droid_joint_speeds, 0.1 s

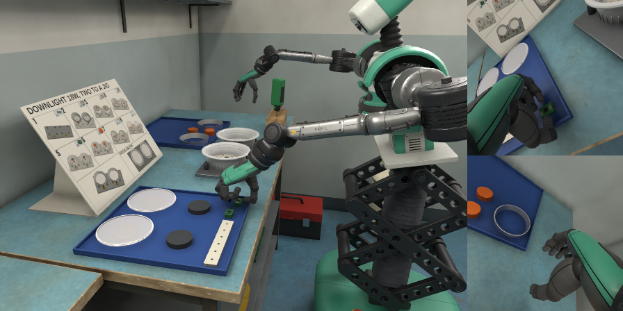R joints 94 70 -75 105 61 -70 47, 595 -334 900, 1 -1 -100, 98 -18 1, 64, tips 15 7 124, 21 86 125, 4 87 125, -13 87 121, -27 89 109. L joints 73 100 -78 123 61 -41 40, 460 396 790, -1 0 -100, -100 -2 1, 15, tips 17 -26 106, 17 -68 108, 7 -44 74, -10 -40 66, -21 -39 60. Torso joints 163. Base. Camera 279 1168 1229, 22 -91 -36, -97 -24 0

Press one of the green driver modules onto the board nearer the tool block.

[0.00, -0.02, 0.00, -0.02, -0.01, -0.01, 0.00, 0.34, 0.000, 0.000, 0.000, 0.000, 0.000, 0.000, 0.000, 0.000, 0.000, 0.000, 0.000, 0.000, 0.000, 0.000, 0.000, -0.02, -0.04, -0.02, -0.04, -0.03, 0.03, 0.02, 0.84, 0.000, 0.000, 0.000, 0.000, 0.000, 0.000, 0.000, 0.000, 0.000, 0.000, 0.000, 0.000, 0.000, 0.000, 0.000, 0.000, 0.000, 0.000, 0.00]
